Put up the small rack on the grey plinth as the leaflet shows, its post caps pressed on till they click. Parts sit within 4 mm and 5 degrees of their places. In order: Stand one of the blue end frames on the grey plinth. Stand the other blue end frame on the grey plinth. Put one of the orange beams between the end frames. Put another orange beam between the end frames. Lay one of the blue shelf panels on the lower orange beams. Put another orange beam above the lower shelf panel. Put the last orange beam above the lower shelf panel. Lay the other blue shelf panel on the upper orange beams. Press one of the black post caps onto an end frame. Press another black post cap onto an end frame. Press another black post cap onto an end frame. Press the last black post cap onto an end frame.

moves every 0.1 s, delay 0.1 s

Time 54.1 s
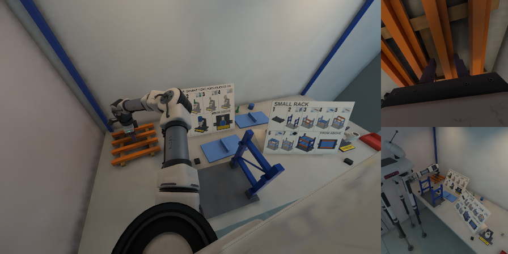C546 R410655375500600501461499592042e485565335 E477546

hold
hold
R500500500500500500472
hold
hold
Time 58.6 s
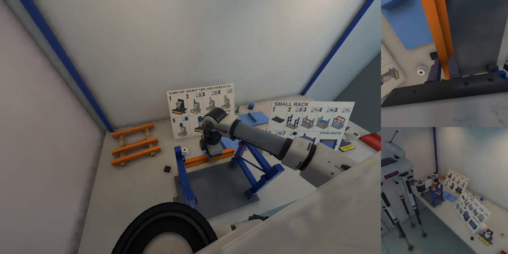C546 R519633328500600500528500404017e579563261 E477546

R503500490
R504500488
R504500487
R503503491
R501506496
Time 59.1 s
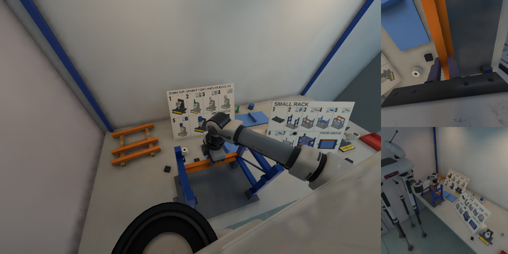C546 R521634323500600500528500404017e580563255 E477546

R500508499
R500509500
R500510500
R500511500
R500508500
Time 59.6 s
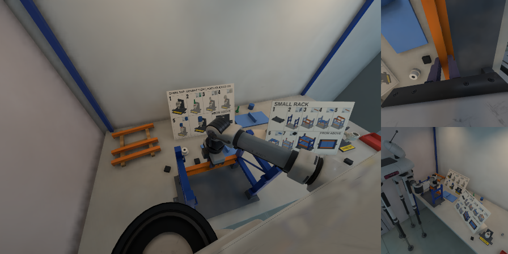C546 R521639323500600500528500404017e580565256 E477546

hold
hold
hold
hold
R500502500500500500517
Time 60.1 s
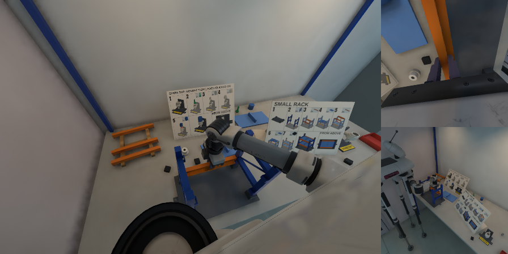C546 R521639323500600500528500404017e580565256 E477546

hold
hold
hold
hold
R500502500
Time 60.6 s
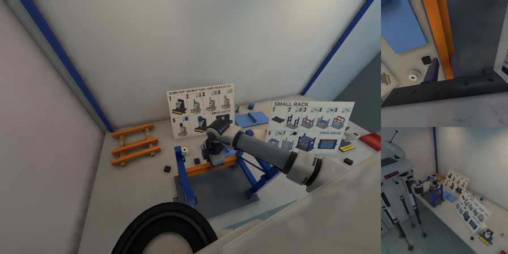C546 R521639323500600500528500404034e580565256 E477546

hold
hold
hold
hold
R499486500499499500500
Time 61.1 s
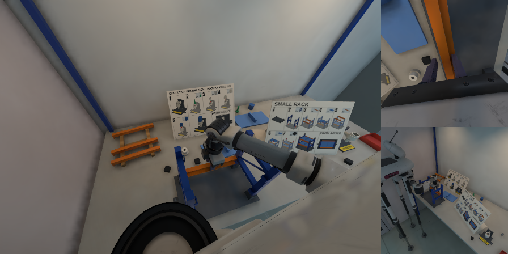C546 R521639323500600500528500404034e580565256 E477546

R497470502499496501508
R488458510498488506500e498493507
R477456518497479511500
R466456526496473515500
R458458530497472517500
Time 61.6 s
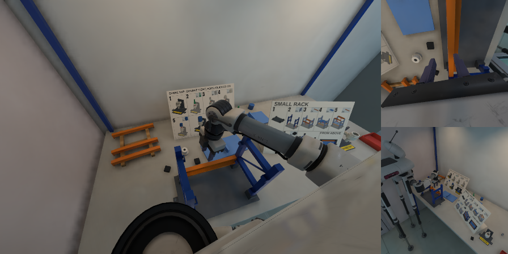C546 R514622328491599496548501412042e579562259 E477546

R450463531497477517500
R446469531498483515500
R442475530498490512500
R440481528498497510500
R437488527497504507500
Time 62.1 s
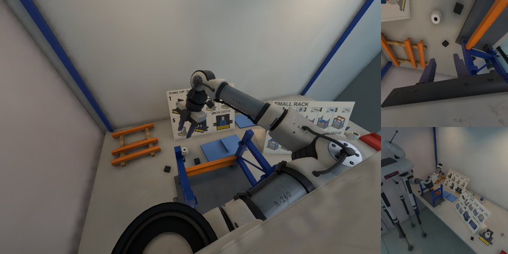C546 R483604344467593484571513431042e568564291 E477546

R436494525496509504500
R436499523495513501500e462494545
R436503522494517499500e459491541
R436507522493519497500e454489539
R437510523493519496500
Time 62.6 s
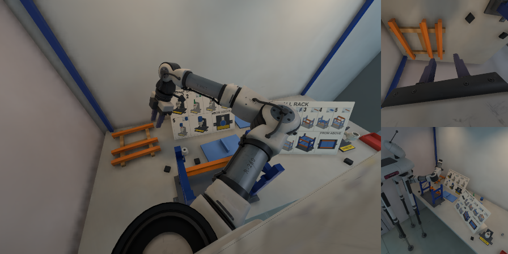C546 R453603355462591483555508417042e552561310 E477546

R439513524495518495500
R441516526497517493500
R443519529499514491500
R446524532501510490500
R452530535504505488500
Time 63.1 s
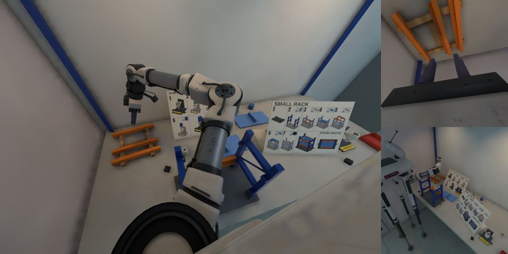C546 R419612369471595486530495405042e514556330 E477546

R459535538507500485500
R470540539510494483500
R479543538510490483500
R489540529508492487500
R494532518505495493500
